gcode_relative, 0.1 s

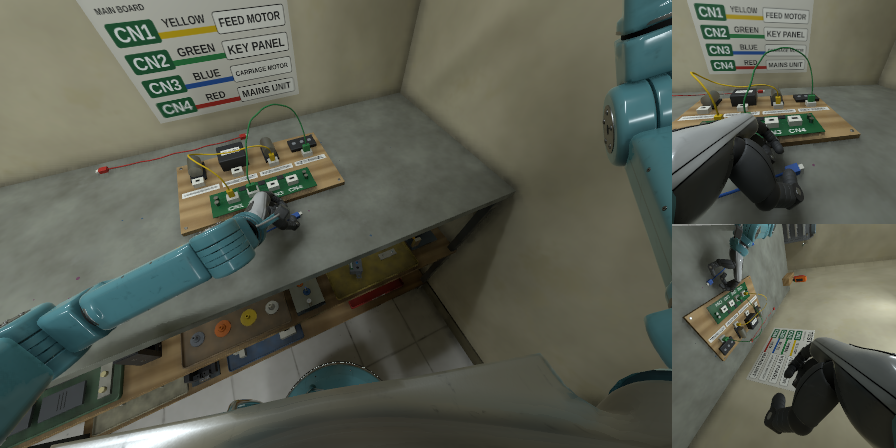R 658 -219 1172, 71 0 -71, 0 100 0, 16, tips 17 25 107, 17 68 108, 7 44 74. L 515 44 821, 28 -59 -76, -91 -42 0, 16, tips 17 -25 107, 17 -69 108, 7 -44 74. Base. Camera 181 -11 1251, 56 -8 -83, -15 -99 0

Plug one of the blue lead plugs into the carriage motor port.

T1 G91 G1 X0.0 Y0.0 Z0.0 A0.0 B0.0 C0.0 S15.8
T2 G91 G1 X0.4 Y-1.1 Z-6.7 A0.0 B0.0 C0.0 S15.3
